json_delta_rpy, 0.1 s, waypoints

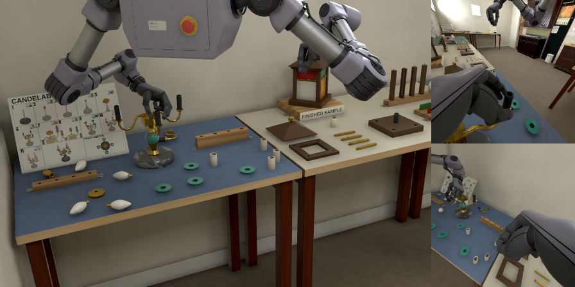R 395 -256 376, -21 25 -94, 66 75 5, 0, tips 15 41 124, 21 51 125, 5 49 125, -12 41 60, -27 39 55. L 244 236 227, -56 -31 -77, -44 90 -4, 30, tips 15 -24 125, 22 -69 126, 5 -68 126, -12 -42 59, -27 -39 53. Base. Camera -1246 -547 831, 86 33 -40, 33 -94 -5

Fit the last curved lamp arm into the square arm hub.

{"right": {"position": {"x": -0.3, "y": 0.0, "z": -0.4}, "rotation": {"roll": -0.3, "pitch": -0.1, "yaw": -0.4}, "thumb": {"thumb_x": 0.1, "thumb_y": 3.4, "thumb_z": -1.4}, "index": {"index_x": 0.0, "index_y": -2.1, "index_z": -0.9}, "middle": {"middle_x": 0.0, "middle_y": -0.3, "middle_z": -0.8}, "ring": {"ring_x": 0.1, "ring_y": 0.0, "ring_z": 0.1}, "little": {"little_x": 0.0, "little_y": 0.0, "little_z": 0.1}}, "left": {"position": {"x": 2.3, "y": 1.2, "z": 6.8}, "rotation": {"roll": 0.1, "pitch": -0.8, "yaw": 0.3}, "grip": 0.41, "thumb": {"thumb_x": 0.0, "thumb_y": 4.6, "thumb_z": -0.1}, "index": {"index_x": 0.5, "index_y": -4.9, "index_z": 0.1}, "middle": {"middle_x": 0.0, "middle_y": -5.7, "middle_z": 0.0}, "ring": {"ring_x": -0.1, "ring_y": 0.5, "ring_z": 3.9}, "little": {"little_x": -0.1, "little_y": 0.6, "little_z": 3.3}}, "base": {"forward": 0.5, "left": -0.4, "turn_left": 0.0}}
